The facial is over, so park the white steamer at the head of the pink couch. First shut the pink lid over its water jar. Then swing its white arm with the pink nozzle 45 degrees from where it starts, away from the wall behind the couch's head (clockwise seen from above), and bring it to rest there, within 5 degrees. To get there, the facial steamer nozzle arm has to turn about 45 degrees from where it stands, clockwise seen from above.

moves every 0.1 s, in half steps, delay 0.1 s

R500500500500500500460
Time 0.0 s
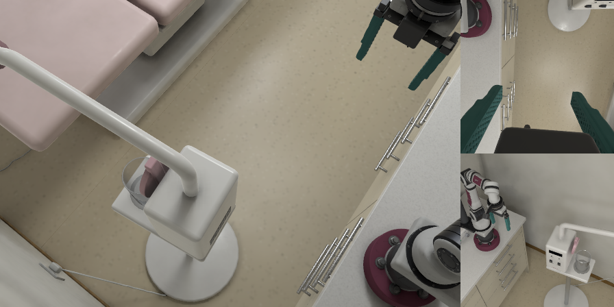C567 R564635345500600500418500558080

R489508499497500501460
R470522499496502505460
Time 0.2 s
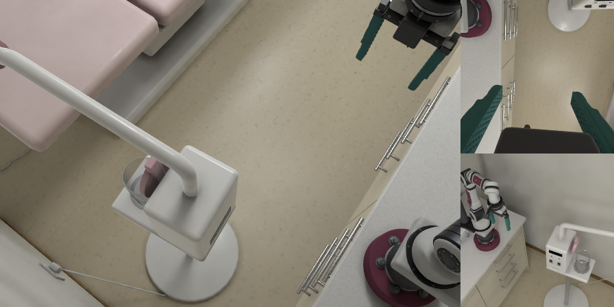C567 R564635345500600500419500558080

R446540496490504511460
R427554491484504514460
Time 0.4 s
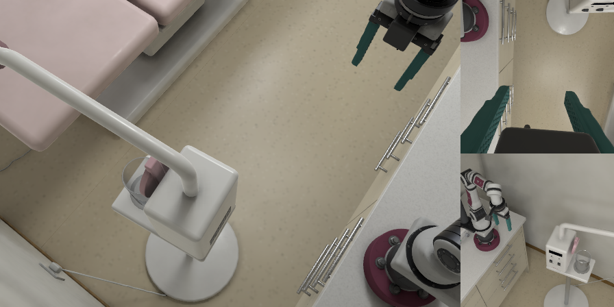C567 R560638344498600498419500559057

R416558490483504516460
R413560491481506520464
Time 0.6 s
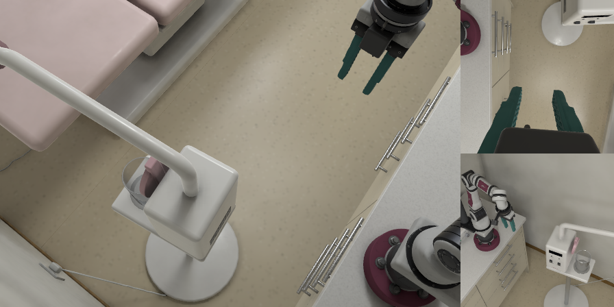C567 R552644343493599491420500560028

R411562490479506521500
R412562488478506523500
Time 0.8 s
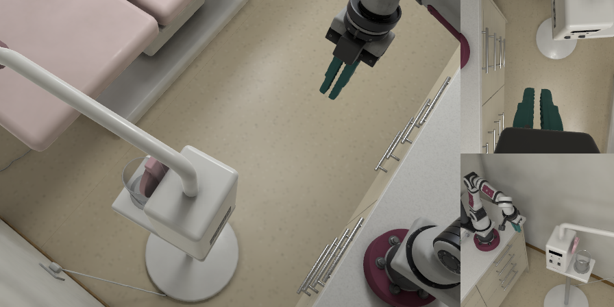C567 R542651342486598484421499562000

R412560488478506523500
R412558488478508523500
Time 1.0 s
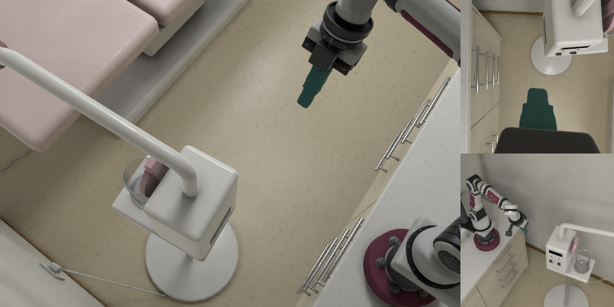C567 R533658341479595477423498563000

R412558488477508524500
R412558488477508524500
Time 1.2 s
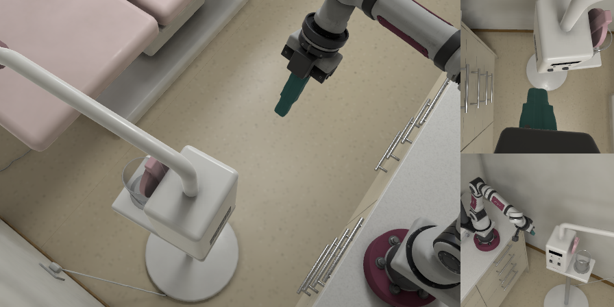C567 R521665339469590468425498566000

R413558487478508523500
R412558484478508523500
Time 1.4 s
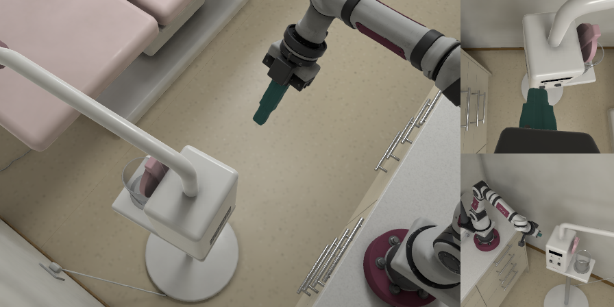C567 R515670338464585463426498567000

R414558485478508523500
R414558485480508523500
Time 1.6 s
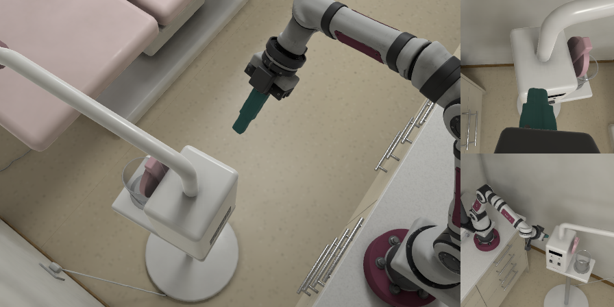C567 R505677337457579457428499569000

R415558483481508522500
R416558481481508520500
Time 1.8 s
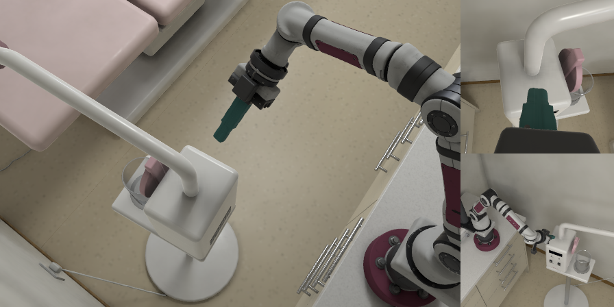C567 R496683335450572452430499571000

R417558479485506517500
R417558478486506515500
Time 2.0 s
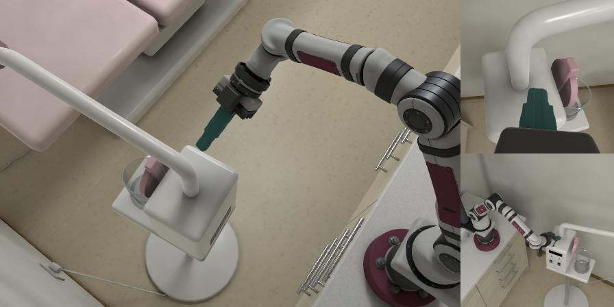C567 R488689333445566448431500573000

R426554477
R437548478497504505500
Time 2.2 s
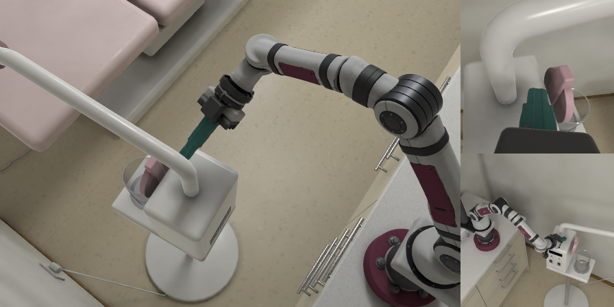C567 R479695330442561446432500573000

R454536480
R468526484
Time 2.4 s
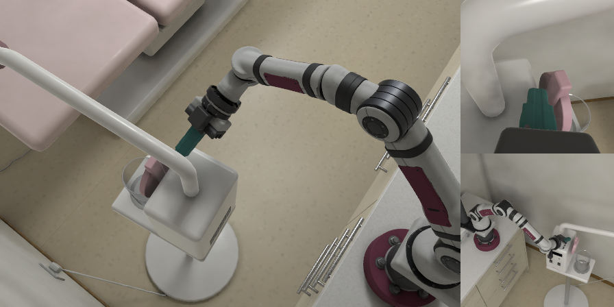C567 R473700328441560446432500574000

R480514490
hold
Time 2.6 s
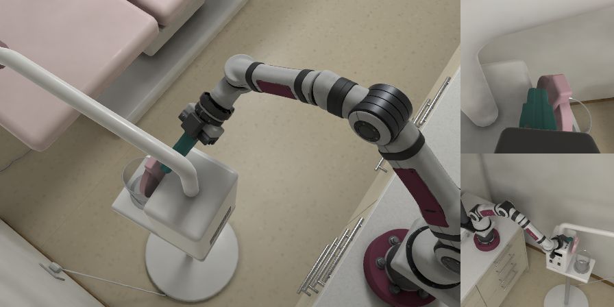C567 R470702326441560446433500574000

R498500499
hold
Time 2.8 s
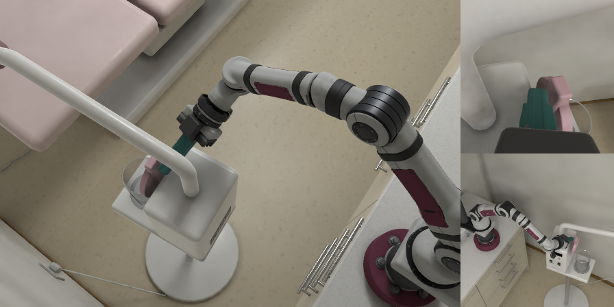C567 R470703326440560446433499574000

hold
R496500503
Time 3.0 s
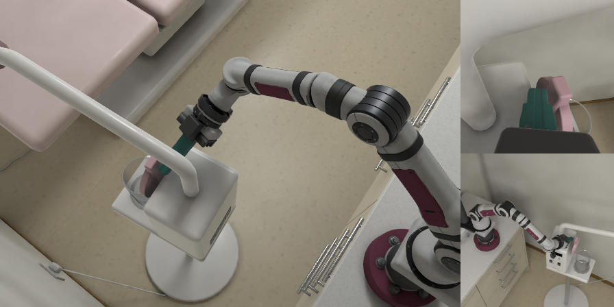C567 R470703326440560447433499574000

R491500505
R477500511500502500500
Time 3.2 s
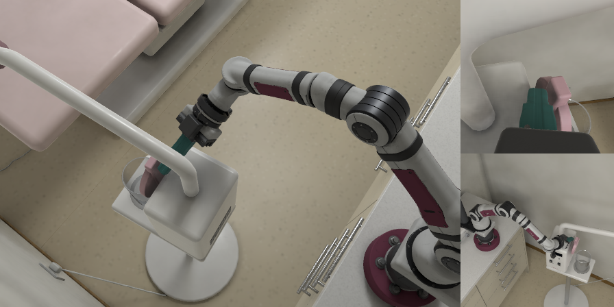C567 R469703326440560447433499574000

R462502519501506498500
R448508528503512499500
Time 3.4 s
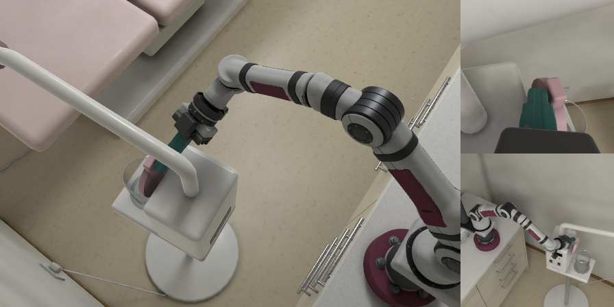C567 R466703328440560447434500575000

R441514534503516499500
R439522535505520498500
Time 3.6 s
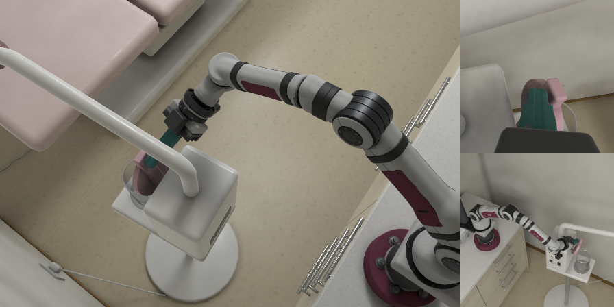C567 R461704331438561450437499578000

R439530535506524496500
R442538532505524498500
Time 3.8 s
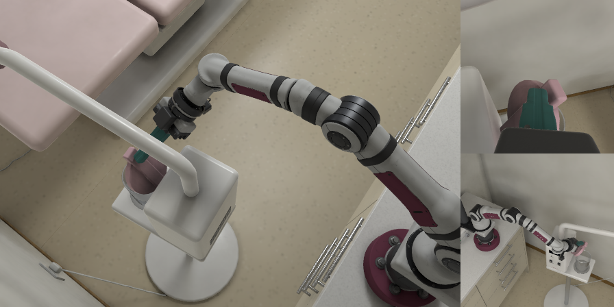C567 R454706334436563456443499582000

R448546530505524498500
R454554526505522498500
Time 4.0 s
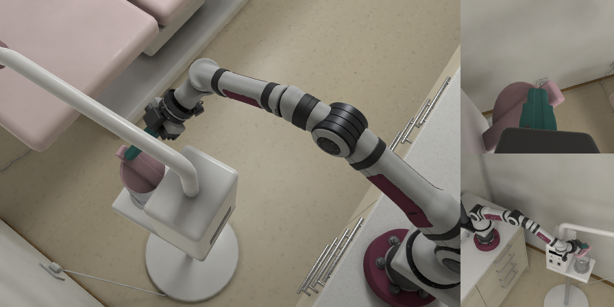C567 R448711337433564462449498586000

R460560523505522498500
R469560518505520498500
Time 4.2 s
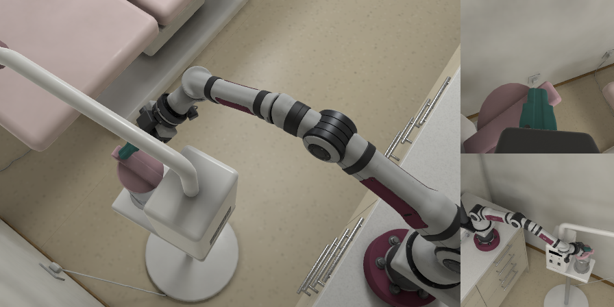C567 R444717340432566468455497589000

R477556515505516498500
R484548510503510499500
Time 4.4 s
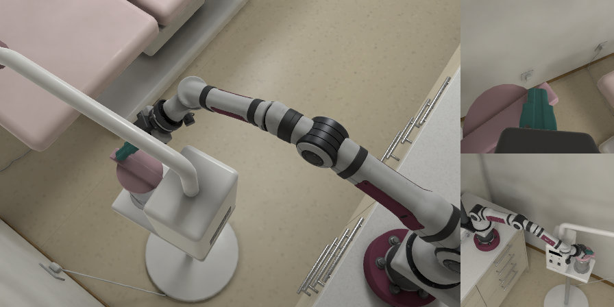C567 R441723342430567474461496592000

R488540505
R494528504502504501500
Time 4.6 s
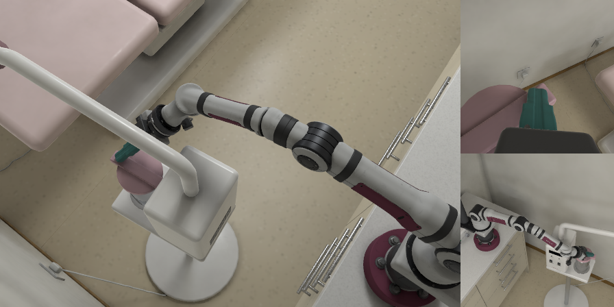C567 R439728342430567476464496593000

R496518503502502501500
R499510502
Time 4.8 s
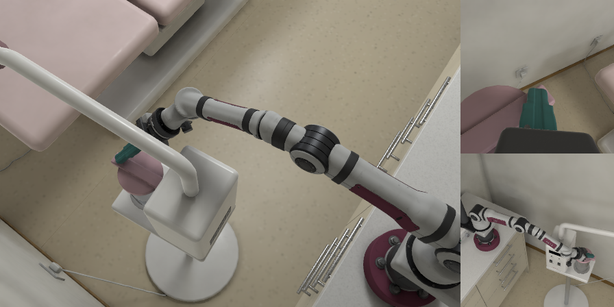C567 R439730343430567477465495593000

hold
hold
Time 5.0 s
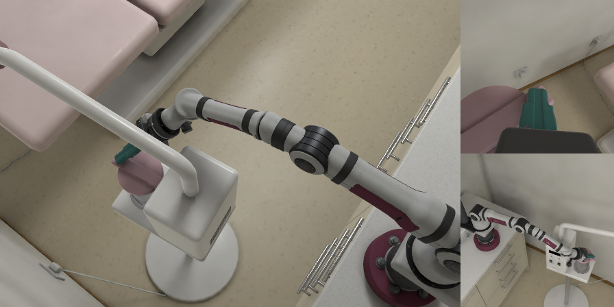C567 R439731343429567477465495593000

R502502501
R508484506
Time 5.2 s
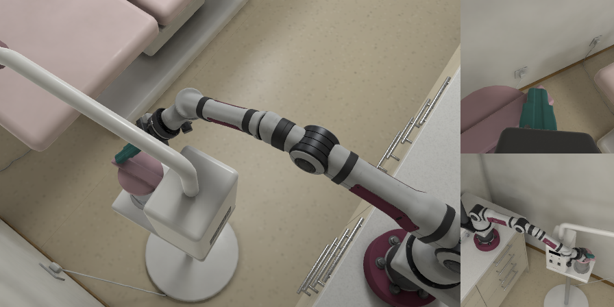C567 R439731343429567477465495594000

R517460515498500499540
R527440518486504497540
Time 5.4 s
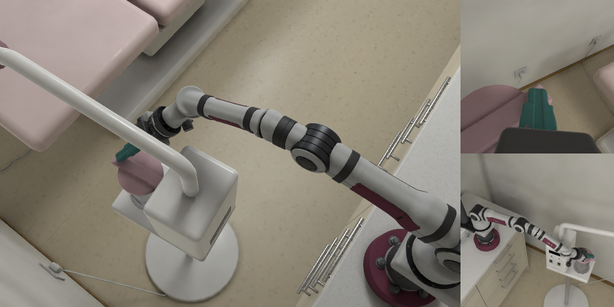C567 R440728344429567477465495594000

R533432514472508498540
R535434510464512496540
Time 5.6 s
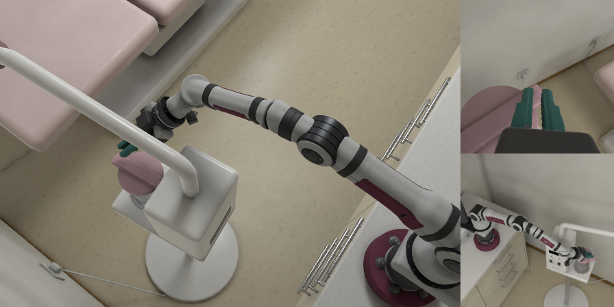C567 R443722346429566474467502594016

R532438507462512495540
R530442506462510497540
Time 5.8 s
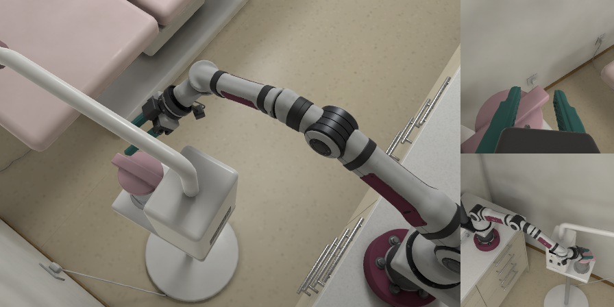C567 R447715347429563469472515595045

R531446504463510498528
R530448501463510498500
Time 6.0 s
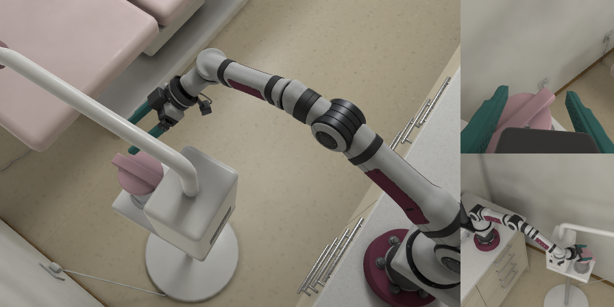C567 R450709348428559464476527593074

R530448501462510497500
R529448501462510497500
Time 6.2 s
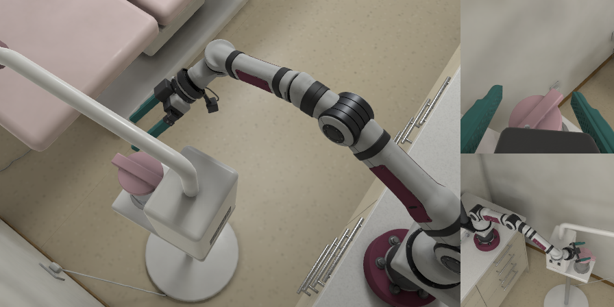C567 R453703348427555460480540590080

R529448501463512498500
R529450501464512496500
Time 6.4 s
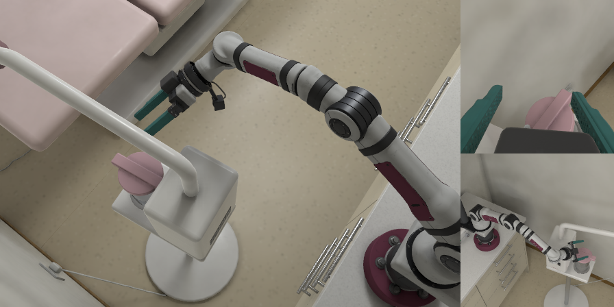C567 R457696348425549455486554583080

R528448498462510497500
R528446498462510497500
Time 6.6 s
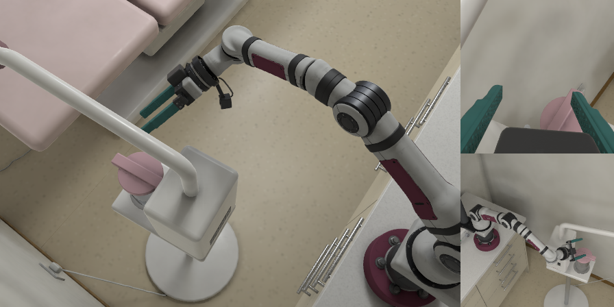C567 R459692348424545453489562578080

R527446495463510498500
R526442493463510498500
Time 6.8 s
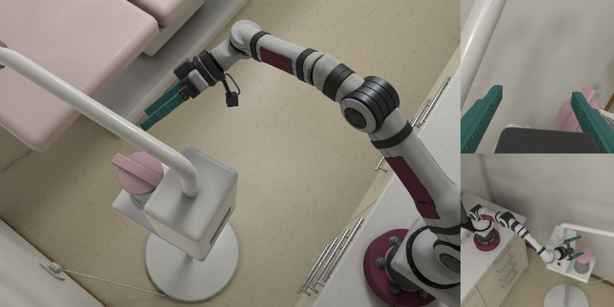C567 R462685348422538450494575566080

R525440490463510498500
R516436481463510498500
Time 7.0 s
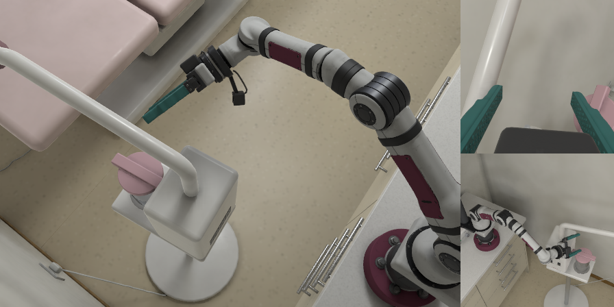C567 R464680347420533450497581559080

R501438470463510498500
R473456456472508498500
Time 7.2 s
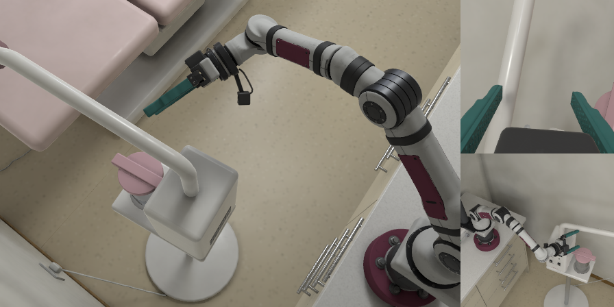C567 R466674345418527449500588548080

R448478448485504499500
R440496451
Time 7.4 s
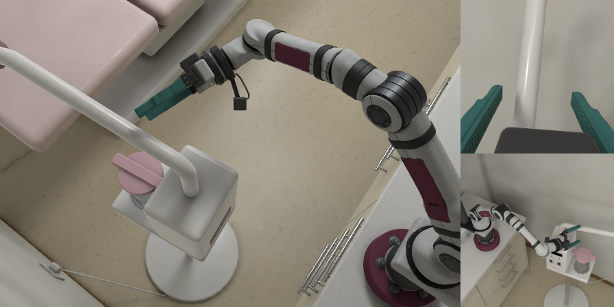C567 R462670340417524449502592540080

R446508460497500501476
R459510474
